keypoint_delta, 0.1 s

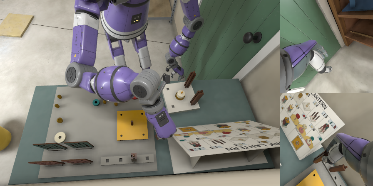R 95 578 149, -1 100 0, 56 0 -83, 7, tips 15 30 124, 16 60 125, 7 44 63, -10 42 56. L 321 1101 722, -8 100 2, -97 -8 24, 40, tips 15 -19 124, 21 -74 125, 4 -74 125, -12 -75 122. Base. Camera 1572, 2 89 46, 100 -2 0

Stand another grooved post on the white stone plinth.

R514498523499500494497500510t501513497i502489496m500500500r500500500 L500500500495500501504500499t500500500m500500500r500500500
